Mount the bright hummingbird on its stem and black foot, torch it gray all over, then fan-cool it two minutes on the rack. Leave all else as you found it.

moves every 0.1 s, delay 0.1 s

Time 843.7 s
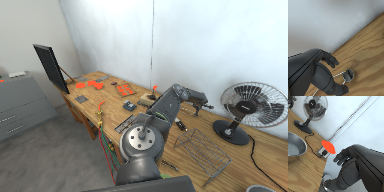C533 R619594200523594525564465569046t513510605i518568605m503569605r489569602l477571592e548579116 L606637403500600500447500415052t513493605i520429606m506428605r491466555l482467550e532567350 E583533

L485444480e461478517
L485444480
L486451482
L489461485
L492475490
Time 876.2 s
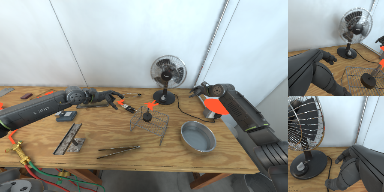C539 R578606383444579526542500591028t512511604i512567605m505537563r492533556l482533551e599585276 L462594349573567488484500401078t513506604i520415605m505416606r492466555l482467550e376566276 E513539

R519499488500504500500 B499496516
R521499487500504500500 B499496517
R522499486500505500500 B499496518
R523499485500505500500 B499496519
R523499485500505500500 B499496520
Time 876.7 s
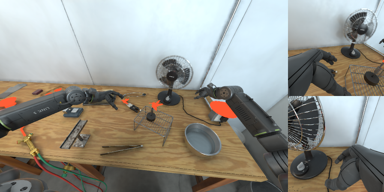C539 R586606378446579529547500588028t512511604i512567605m505537563r492533556l482533551e604586270 L462594349573567488484500401078t513506604i520415605m505416606r492466555l482467550e376566276 E513539

R524499484500505500500 B499495520
R525499483500506500500 B499495521
R526500481500506500500 B499495522
R526500480500506500500 B498495522
R526499480500506500500 B498495522
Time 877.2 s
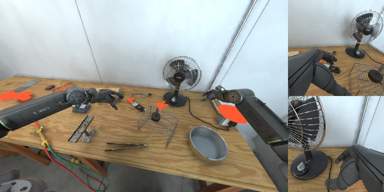C539 R595606373448579533553500584028t512511604i512567605m505537563r492533556l482533551e609586264 L462594349573567488484500401078t513506604i520415605m505416606r492466555l482467550e376566276 E513539

R527499479500506500500 B498495523
R527499478500506500500 B499495524
R527500477500506500500 B499495525
R527500476500507500500 B499494525
R527500475500507500500 B498494525
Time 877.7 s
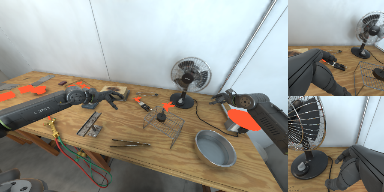C539 R605606365451579537560500580028t512511604i512567605m505537563r492533556l482533551e614586255 L462594349573567488484500401078t513506604i520415605m505416606r492466555l482467550e376566277 E513539

R527499474500507500500 B498494525
R527499473500507500500e513492474 B498495526
R526499474500507500500e512490474 B499494526
R526499473500507500500 B499494526
R526500472500507500500 B499494527
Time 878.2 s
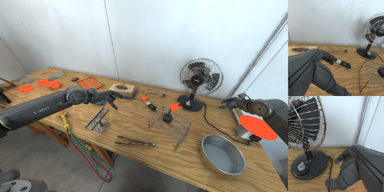C539 R616606356455579542568500574028t512511604i512567605m505537563r492533556l482533551e619584245 L462594349573567488484500401078t513506604i520415605m505416606r492466555l482467550e376566277 E513539

R526500471500507500500 B498494527
R525499470500507500500 B498494526
R524498470500507500500 B498494526
R524499470500507500500 B499494526
R523499470500507500500 B499494526
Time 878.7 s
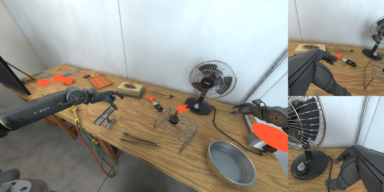C539 R627607344459579546575500566028t512511604i512567605m505537563r492533556l482533551e623579233 L462594349573567488484500401078t513506604i520415605m505416606r492466555l482467550e376566276 E513539

R522499470500507500500 B498494526
R521499469500507500500 B498495526
R520499469500506500500 B498495526
R520499469500506500500 B499494525
R519500470500506500500 B499494525
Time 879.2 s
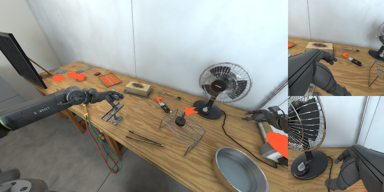C539 R634607334463579550580500560028t512511604i512567605m505537563r492533556l482533551e625572223 L462594349573567488484500401078t513506604i520415605m505416606r492466555l482467550e376566277 E513539

R519500470500507500500 B499495524
R517499470500507500500 B498495524
R515498470500506500500 B498495523
R515499470500506500500 B499495523
R515499470499506500500 B499495522
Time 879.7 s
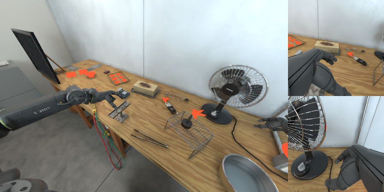C539 R642607322468578553585499552028t512511604i512567605m505537563r492533556l482533551e625559213 L462594350573567488484500401078t513506604i520415605m505416606r492466555l482467550e376566276 E513539

R514500472499506500500 B499495522
R513499472500506500500 B498495521
R511499472500505500500 B499495520
R511499473500505500500 B499496519
R510499474500505500500 B499496519
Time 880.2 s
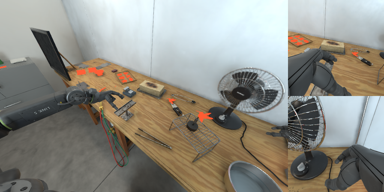C539 R647607313472579555589500546028t512511604i512567605m505537563r492533556l482533551e624550207 L462594350573567488484500401078t513506604i520415605m505416606r492466555l482467550e376566277 E513539

R509500476500505500500 B499496518
R508499476500505500500 B499496517
R508500477500504500500 B499497516
R508499478500504500500 B499497515
R506499480500504500500 B499497514
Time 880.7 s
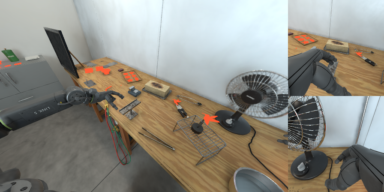C539 R651607304475579557592500540028t512511604i512567605m505537563r492533556l482533551e621543203 L462594350573567488484500401078t513506604i520415605m505416606r492466555l482467550e376566277 E513539

R506499481 B499497513
R505500482500503500500 B499497512
R505499483500503500500 B499497511
R504499485500503500500 B499498510
R504500486499503500500 B500498509
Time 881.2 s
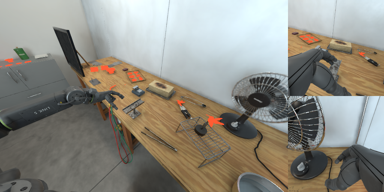C539 R653607297478579558593500536028t512511604i512567605m505537563r492533556l482533551e619540199 L462594350573567488484500401078t513506604i520415605m505416606r492466555l482467550e376566277 E513539

R503499488 B500498508
R502500490500502500500 B500498506
R502500491 B499499505
R501499492 B499499504
R500499494500501500500 B500499504
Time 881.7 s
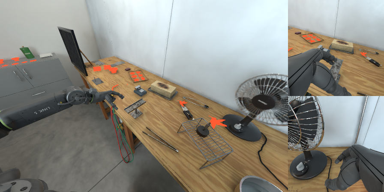C539 R655607293479579558594500533028t512511604i512567605m505537563r492533556l482533551e618539197 L462594350573567488484500401078t513506604i520415605m505416606r492466555l482467550e375566276 E513539

R500499495
hold
hold
hold
hold
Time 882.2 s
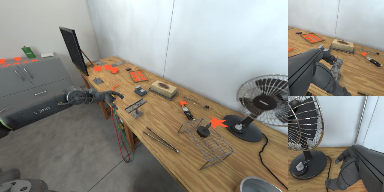C539 R655607292480579558594500533028t512511604i512567605m505537563r492533556l482533551e618538196 L462594350573567488484500401078t513506604i520415605m505416606r492466555l482467550e376566276 E513539

hold
hold
E494499
E474499
E443498
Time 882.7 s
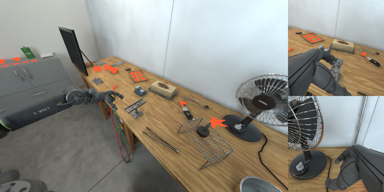C539 R654607294479579558594500534028t512511604i512567605m505537563r492533556l482533551e618538198 L461595349573567489485500401078t513506604i520415605m505416606r492466555l482467550e375566275 E512539

E408498
E381497
E369497
E373497
E394497
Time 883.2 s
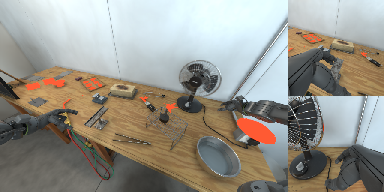C539 R603607363453579540565500576028t512511604i512567605m505537563r492533556l482533551e619539261 L407595316569567526536500407078t513506604i520415605m505416606r492466555l482467550e369566209 E483538

E428498
hold
hold
hold
hold
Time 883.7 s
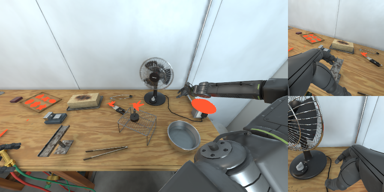C538 R557607389443579524539500592028t512511604i512567605m505537563r492533556l482533551e603539298 L385595284558567547563500422078t513506604i520415605m505416606r492466555l482467550e382566171 E465538

hold
hold
R497504503
R492509507
R486517514
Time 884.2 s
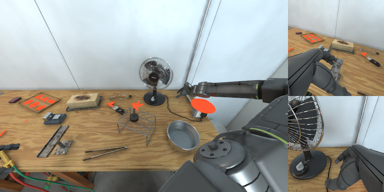C538 R556608390443579524539500592028t512511604i512567605m505537563r492533556l482533551e603539298 L385595284558567547563500423078t513506604i520415605m505416606r492466555l482467550e382566170 E464538

R481523519
R478527523
R476529525
R475530525
R475530525
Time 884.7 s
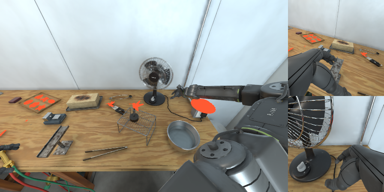C538 R548618399443579523538500592028t512511604i512567605m505537563r492533556l482533551e600553308 L385595284558567547563500423078t513506604i520415605m505416606r492466555l482467550e382566170 E464538

R474530525
R473529524500501500500
R471528523
R469527521
R467526518
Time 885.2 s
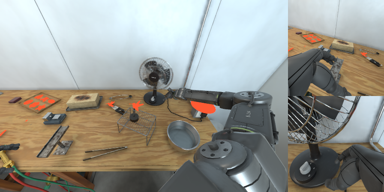C538 R539629407443579523539500592028t512511604i512567605m505537563r492533556l482533551e594565316 L385595284558567547563500423078t513506604i520415605m505416606r492466555l482467550e382566170 E464538

R466524516
R469520513
R475516510
R484510506
hold
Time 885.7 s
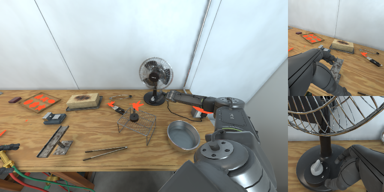C538 R527637413443579524539500592028t512511604i512567605m505537563r492533556l482533551e585577323 L385595284558567547563500423078t513506604i520415605m505416606r492466555l482467550e382566170 E464538

hold
R499500500
hold
hold
R497500500t500502500i500498500
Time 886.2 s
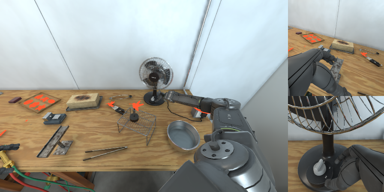C538 R526638414443579524539500592028t512511604i512567605m505537563r492533556l482533551e583579324 L385595284558567547563500423078t513506604i520415605m505416606r492466555l482467550e382566170 E464538

R493501502t501507499i501493499m500500499r500500499l500500499
R487503504t500502500i500498500
R483505507
R481505507
R482504507i500501500r500500501l501500500
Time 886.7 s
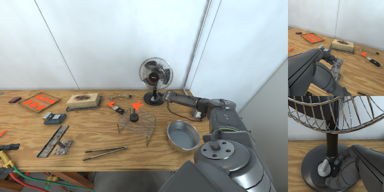C538 R522639415443579524539500592024t513514604i512565605m505537562r492533555l482533550e580581325 L385595284558567547563500423078t513506604i520415605m505416606r492466555l482467550e382566170 E464538

R485502505m500500501
R489501504
R493500502
hold
hold
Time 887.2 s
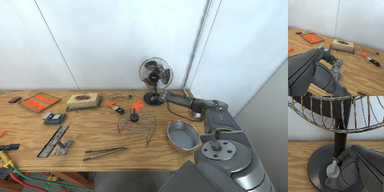C538 R517641417443579524539500592025t513514604i512565605m505537563r492533556l482533550e576584327 L385595284558567547563500423078t513506604i520415605m505416606r492466555l482467550e383566170 E464538

hold
hold
hold
hold
R500499499
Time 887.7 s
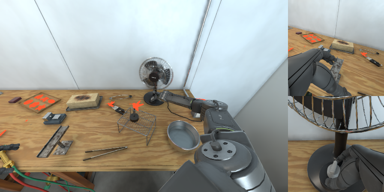C538 R517641417443579524539500592025t513514604i512565605m505537563r492533556l482533550e575585327 L385595284558567547563500423078t513506604i520415605m505416606r492466555l482467550e383566170 E464538

hold
hold
Rt500505500i500495500
hold
Rt500505500i500495500
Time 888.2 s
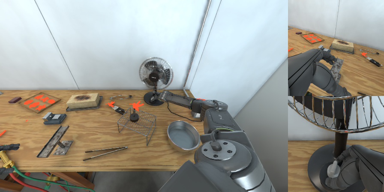C538 R516641417443579524539500592021t513516605i513563605m505537563r492533556l482533550e575585327 L385595284558567547563500423078t513506604i520415605m505416606r492466555l482467550e383566170 E464538

R500500499t500504500i500495500
Rt500504500
Rt500501500i500499500
Rt501511497i502489497m500500498r500501498l500500499
R500499499t502523492i503477492m500500497r500500497l500500498
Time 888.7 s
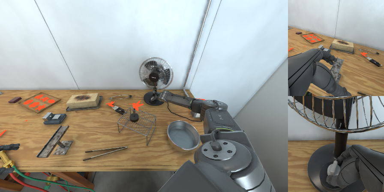C538 R516641417443579524539500592016t513520605i513560605m505537563r492533556l482533550e575585327 L385595284558567547563500423078t513506604i520415605m505416606r492466555l482467550e383566170 E464538

Rt503530487i505470487
Rm500500497r500500498l501500498
Rt503532486i506468485r500500498l501500498
Ri506467485m500500497r500500498
Rr500500498l500500498
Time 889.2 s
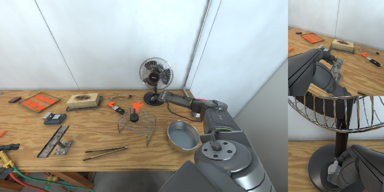C538 R516641417443579524539500592013t513522604i513558605m505537558r492533552l483533546e575585327 L385595284558567547563500423078t513506604i520415605m505416606r492466555l482467550e383566170 E464538

Rm500500497r500500498l500500498
Rr500500498
hold
Rm500500498r500501498l500501499
hold
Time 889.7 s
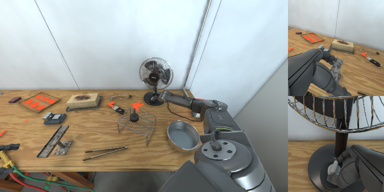C538 R516641417443579524539500592013t513522604i513558605m505537555r492533549l482533545e575585327 L385595284558567547563500423078t513506604i520415605m505416606r492466555l482467550e383566170 E464538

hold
R500499498500505500500m500501499r500501499l500501499
R500499498500511500500
R500499497500515500500
R500499497501517500500
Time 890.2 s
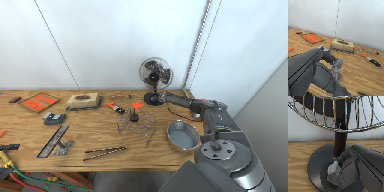C538 R516641417445579527544500590013t513522604i514558605m505538553r492535547l482535543e575585327 L385595284558567547563500423078t513506604i520415605m505416606r492466555l482467550e383566170 E464538

R500499497501518500500t505532486r499501499
R500499497501519500500
R499499497500519500500e488507503
R499499497500519500500
R499499497500518500500
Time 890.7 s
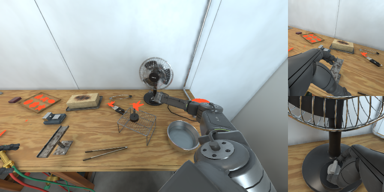C538 R516641417453579539564500577013t514522604i514558605m505538553r491536547l482535543e572589327 L385595284558567547563500423078t513506604i520415605m505416606r492466555l482467550e383566170 E464538

R499499497500518500500
R499499497500518500500
R498499497500519500500
R498499497500518500500
R498499497500518500500
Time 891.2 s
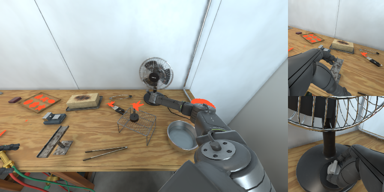C538 R516641417464579550581500559013t514522604i514558605m505538553r491536547l482535543e566592328 L385595284558567547563500423078t513506604i520415605m505416606r492466555l482467550e383566170 E464538

R498499497500518500500
R498499497500519500500
R498499497500519500500e475503507
R496499497500518500500e475492511
R495500496500517500500e476472519
